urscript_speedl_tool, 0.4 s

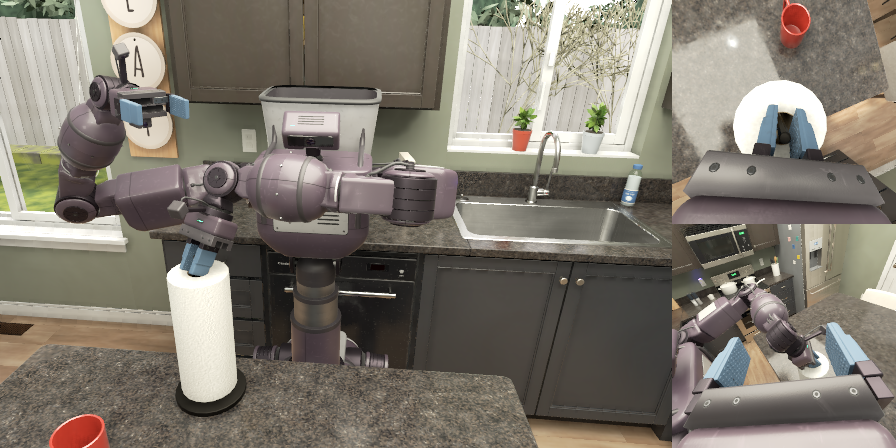R -341 140 891, 80 11 -59, -59 -1 -81, 94. L -262 409 750, -32 85 -43, -81 0 59, 18. Camera 1636, 1 39 92, 100 -2 0

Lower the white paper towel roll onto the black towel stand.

speedl(in_tool([0.000, 0.000, 0.000, 0.00, 0.00, 0.00]), a=5) # right
rq_move(0) # right
speedl(in_tool([-0.012, 0.000, 0.018, 0.00, 0.00, 0.00]), a=5) # left
rq_move(195) # left
